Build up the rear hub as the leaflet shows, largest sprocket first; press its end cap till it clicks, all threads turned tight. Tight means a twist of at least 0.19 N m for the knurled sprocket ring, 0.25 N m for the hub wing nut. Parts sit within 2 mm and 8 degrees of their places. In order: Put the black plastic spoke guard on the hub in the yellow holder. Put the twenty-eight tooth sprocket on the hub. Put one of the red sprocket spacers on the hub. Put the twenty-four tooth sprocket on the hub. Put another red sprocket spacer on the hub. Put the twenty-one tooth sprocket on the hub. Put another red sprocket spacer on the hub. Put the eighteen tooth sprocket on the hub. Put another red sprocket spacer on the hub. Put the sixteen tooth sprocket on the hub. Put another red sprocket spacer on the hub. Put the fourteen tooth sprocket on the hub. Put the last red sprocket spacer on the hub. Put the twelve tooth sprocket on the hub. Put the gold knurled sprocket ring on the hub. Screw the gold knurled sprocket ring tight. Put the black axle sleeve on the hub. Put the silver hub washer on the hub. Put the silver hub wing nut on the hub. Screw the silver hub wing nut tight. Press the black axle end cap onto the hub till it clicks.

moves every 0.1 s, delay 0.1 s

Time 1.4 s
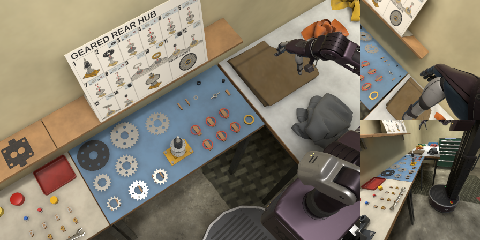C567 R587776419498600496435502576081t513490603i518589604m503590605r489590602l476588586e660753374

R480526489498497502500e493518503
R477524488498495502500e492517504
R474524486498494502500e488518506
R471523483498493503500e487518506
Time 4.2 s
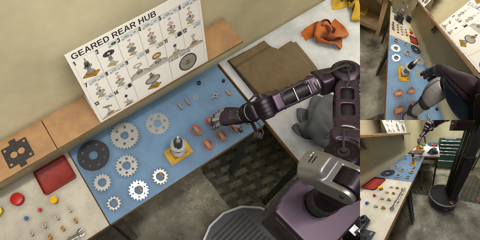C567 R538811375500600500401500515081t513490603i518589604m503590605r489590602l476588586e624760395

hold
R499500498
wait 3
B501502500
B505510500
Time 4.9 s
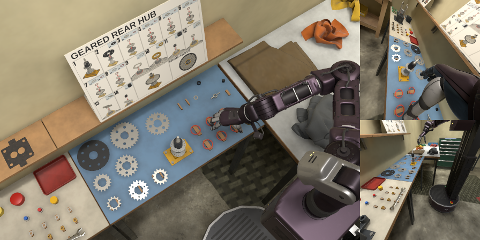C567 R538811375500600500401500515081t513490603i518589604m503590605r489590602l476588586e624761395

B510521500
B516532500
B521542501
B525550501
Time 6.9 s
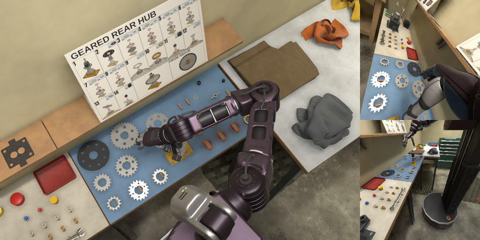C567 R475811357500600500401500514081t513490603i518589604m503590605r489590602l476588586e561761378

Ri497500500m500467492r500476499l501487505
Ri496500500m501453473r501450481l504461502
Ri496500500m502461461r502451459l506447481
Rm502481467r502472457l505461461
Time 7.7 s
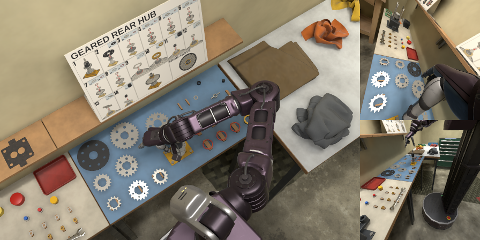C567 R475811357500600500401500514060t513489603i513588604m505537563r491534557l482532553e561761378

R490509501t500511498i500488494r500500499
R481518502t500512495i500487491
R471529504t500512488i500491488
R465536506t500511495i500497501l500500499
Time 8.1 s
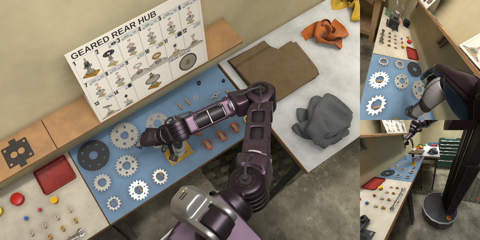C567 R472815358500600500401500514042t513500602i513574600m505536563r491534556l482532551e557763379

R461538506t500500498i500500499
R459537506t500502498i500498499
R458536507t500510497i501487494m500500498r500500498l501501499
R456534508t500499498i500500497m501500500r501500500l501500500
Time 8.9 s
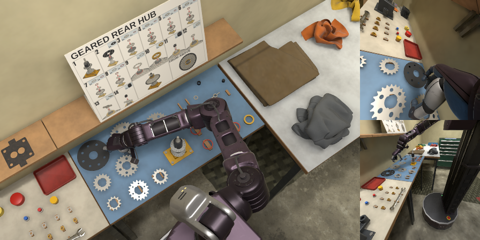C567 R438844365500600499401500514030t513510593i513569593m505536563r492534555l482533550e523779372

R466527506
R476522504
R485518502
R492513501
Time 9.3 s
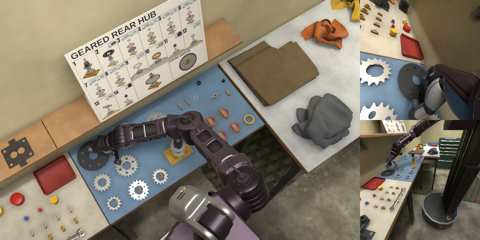C567 R423856368501600499401501514031t513509591i513570592m505536563r492534556l482533550e506783363

hold
hold
hold
hold
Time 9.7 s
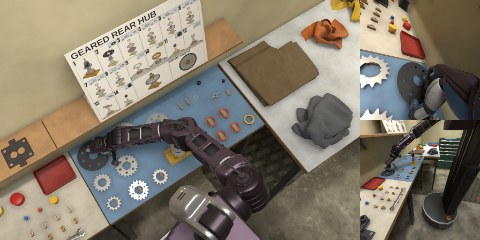C567 R421859368500600500401500514031t513509591i513570591m505536563r492534556l482533550e503784359

R501506499
R502513498
R501516498
R500514499
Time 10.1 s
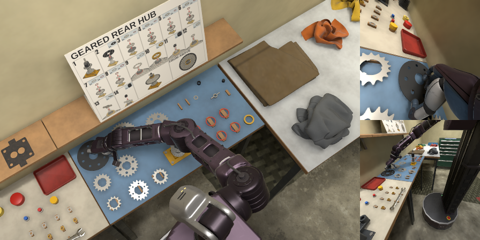C567 R422862368500600500401500514031t513509591i513570591m505536563r492534556l482533550e503786358

R500510499
R500506499
hold
hold
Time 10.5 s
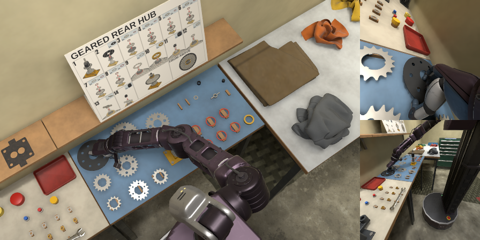C567 R422866368500600500401500514031t513509591i513570591m505536563r492534556l482533550e501788355

hold
Rt501510499i501489500
Rt500502500i500497500m500500499
Rt500502499i500498499m500500498r500500498l500500498
Rt500502500i501498499m500500497
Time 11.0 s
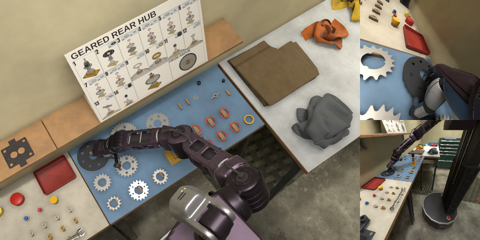C567 R422867368500600500401500514025t513513591i513565592m505536562r492534556l482533550e500788354

Rt500503499i500497499m500500497r500500497
Rt500503500i500496501m500500502r500500501l500500501
Rt500503500i500496501r500500502
Ri501496500
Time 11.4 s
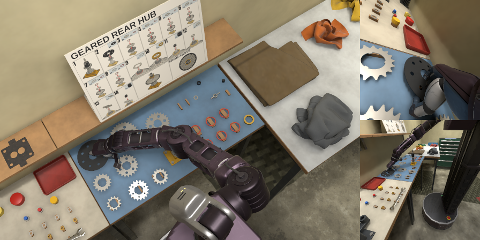C567 R422867368500600500401500514022t513515590i514563591m505536560r492534553l482533549e500788354

Rt501503500
Rt500498500i499507500
Rt499491501i498510501
hold
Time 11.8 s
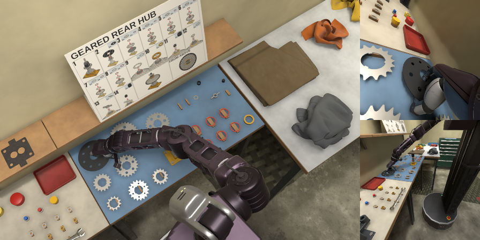C567 R422866368500600500401500514018t514518591i514561591m505536562r492534555l482533550e500788354

hold
R500499499t500498500
R500493499
R500486499
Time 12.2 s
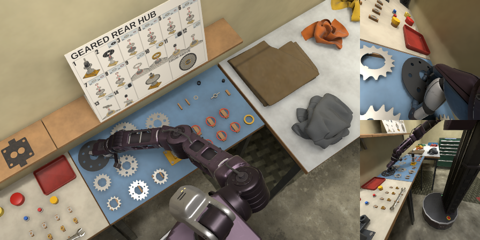C567 R422866368500600500401500514031t512509592i513569592m505536562r492534555l482533550e500788354

R500482499
R500482498
R500488499
R500495499
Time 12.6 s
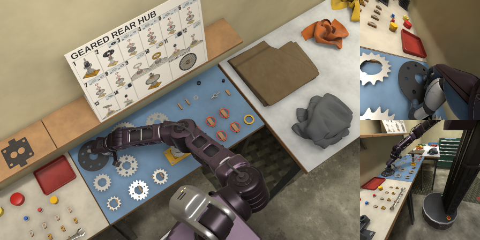C567 R422860368500600500401500514031t513509591i513569592m505536563r492534555l482533550e503785359

hold
hold
R502506497
R503513497
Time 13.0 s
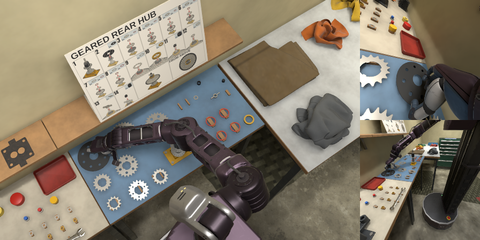C567 R422859368500600500401500514031t513509591i513569592m505536563r492534555l482533550e504785360

R502516497
R500514498500501501500
R500510498
R500506499
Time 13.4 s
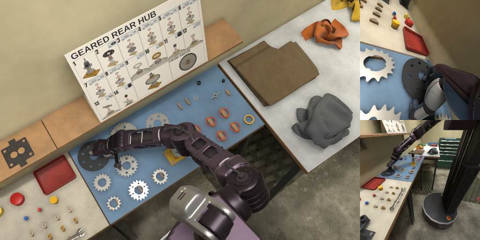C567 R422865368500600500401500515031t513509591i513569592m505536563r492534555l482533550e502788356

hold
hold
hold
Rt501509499i501490499
Rt500503500i500499500m500500499
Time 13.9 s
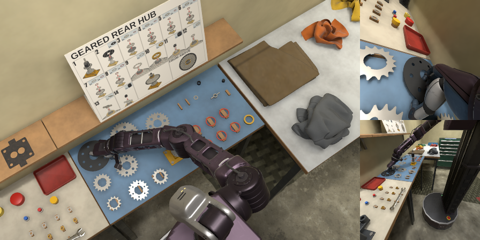C567 R422866368500600500401500515031t513509591i513569592m505536563r492534555l482533550e502789355

Rt500502500i500498499m500500498r500500498l501500498
Rt500502499i501497498m500500497
Rt501504499m500500497r500500497
Rl500500498
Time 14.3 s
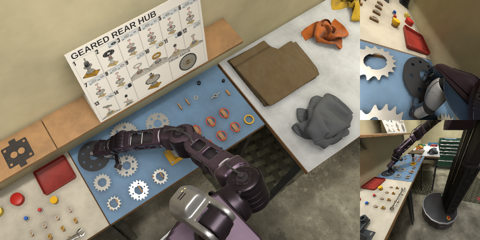C567 R422866368500600500401500515026t513512591i513566591m505537560r492534554l482533548e502789355

Rt500503499i500498500m500500498r500501498
Rl500501499
Rt500502500i500496501m500500504r500500504l500500503
Rt499493501i499507501
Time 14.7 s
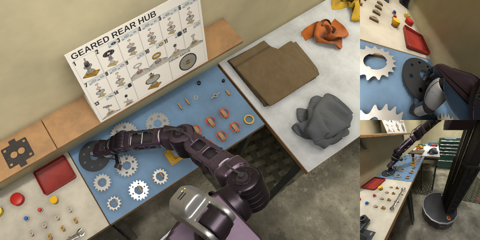C567 R422866368500600500401500515021t513516590i514563591m505537558r492534552l482533547e502789355

Rr500499502l500499502
Rr500500501l500500501
hold
Rt500499500
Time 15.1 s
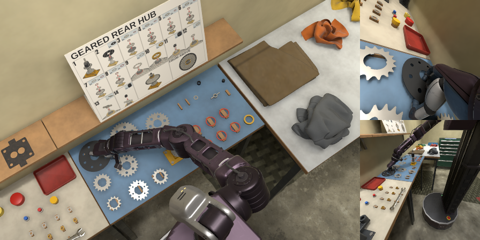C567 R422866368500600500401500515031t512509591i513570592m505537562r492534555l482533550e502789355

hold
R500496499
R500489499e502492509
R500483499
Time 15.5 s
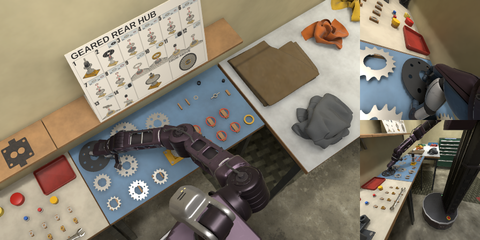C567 R422865368500600500401500515032t512509591i513570592m505537562r492534556l482533550e502788356

R500481499
R500485499
hold
hold
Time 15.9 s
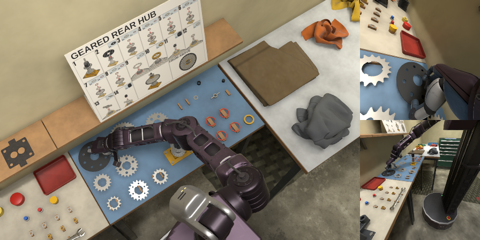C567 R422859368499600500401499515032t512509591i513570592m505537562r492534556l482533550e504785360

R500499499
hold
R501503498
R502510497
R503514497
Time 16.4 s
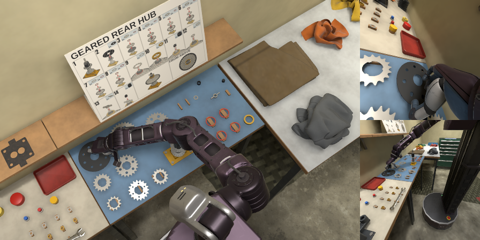C567 R422860368500600500401500515032t512509591i513570592m505537562r492534556l482533550e505785360

R502515498
R500513499
R500508498
R500503499
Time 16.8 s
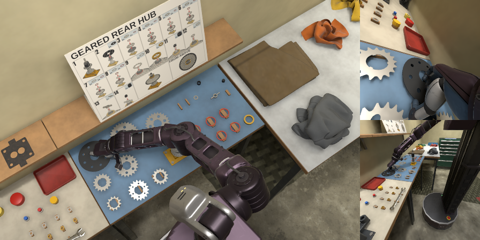C567 R423866367500600500401500515032t512509591i513570592m505537562r492534556l482533550e503788357

hold
hold
hold
Rt501510500i501489500
Rt500503500i500498500r500500499
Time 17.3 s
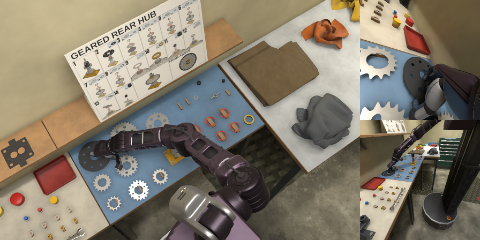C567 R423866367500600500401500515031t512509591i513570592m505537562r492534556l482533550e503788356

Rt500503499i500498499m500500498r500500498l500500498
Rm500500497r500500497
Rt501503499i501496499
Rm500500497r500500498l501501498
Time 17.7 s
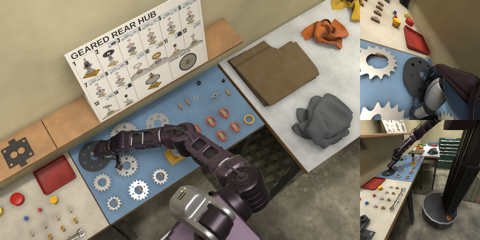C567 R423866367500600500401500515027t513513591i513567591m505537560r492534553l482533548e503788356

Rr500501498
Rt500502500
hold
R500498499
R500494499
R501489499
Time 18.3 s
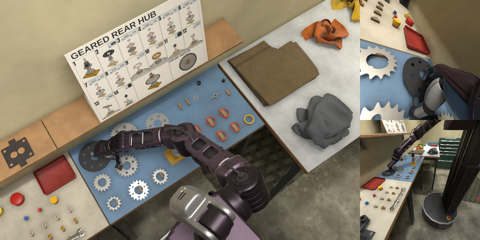C567 R423866367500600500401500515026t513513591i514566591m505537558r492535551l482534546e503788357

R502483499501500502500
R504477498501499504500
R508470497501499506500
R514464496500500506500
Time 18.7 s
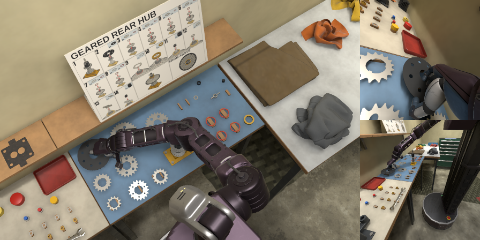C567 R424860367497600501401497514026t513513591i514566591m505537558r492535551l482534546e507786361

R522458495500500506500
R529457494500500506500e544488523
R535458493501500506500
R540462492501500506500
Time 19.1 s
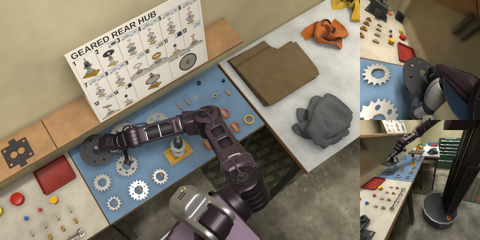C567 R432843366488599502402488514026t513513591i514566591m505537558r492535551l482534546e523783370

R544465492500500506500
R546470493500499506500
R548473493500499506500
R550477494500500506500
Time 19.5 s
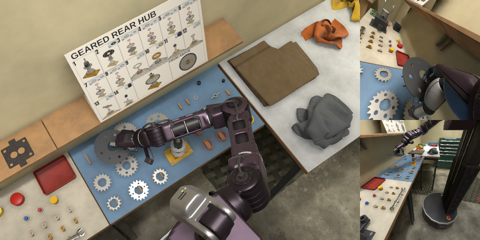C567 R449828363478598503403478514026t513513591i514566591m505537558r492535551l482534546e545778375

R552480494500500506500
R553485495500499506500
R554489497500499507500
R555494500500500507500
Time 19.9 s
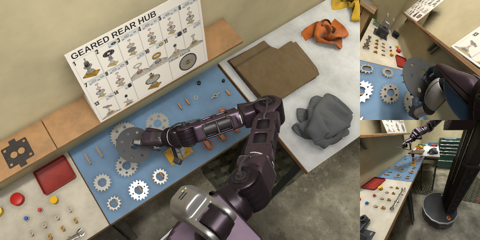C567 R470819361469595504406469514026t513513591i514566591m505537558r492535551l482534546e570771372

R556499502501501507500
R547503503501500505500
R533506504500499503500
R522509506500499502500
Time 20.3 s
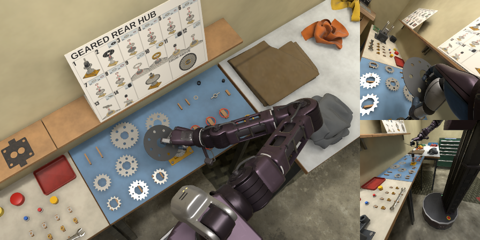C567 R492817362460591506410459514026t513513591i514566591m505537558r492535551l482534546e591759363

R519510507500500502500
R518509507500500503500
R516511509500500503500
R512514510500500504500
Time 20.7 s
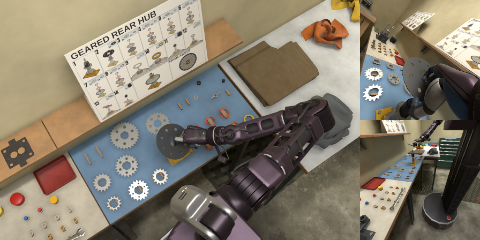C567 R501821365456590506411456513026t513513591i514566591m505537558r492535551l482534546e595753360

R507516511501500505500
R503516511500500505500
R500515509500500503500e496514500
R497512505500500502500e495511502
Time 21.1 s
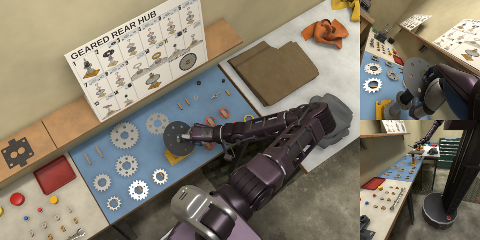C567 R505827370451587506414450513026t513513591i514566591m505537558r492535551l482534546e596757359

R497507502
hold
R500500500501500500500
hold
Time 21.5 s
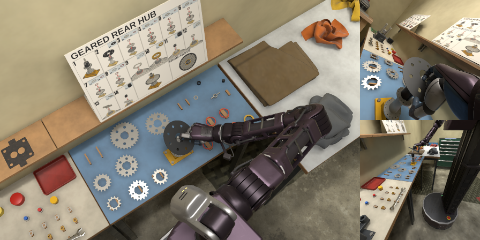C567 R505831371449586506415449513026t513513591i514566591m505537558r492535551l482534546e594760359

hold
R497501496500507500500
R496502494499515501500
R497504492499519500500
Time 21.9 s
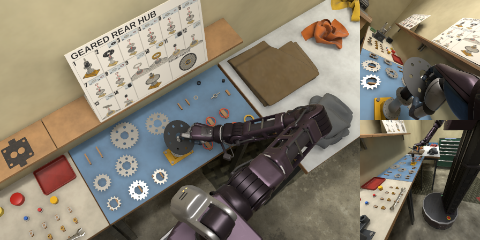C567 R504831371449586509416448515026t513513591i514566591m505537558r492535551l482534546e595761358

R498505494500518500500
R499509496500512499500
R500512498
R499514499
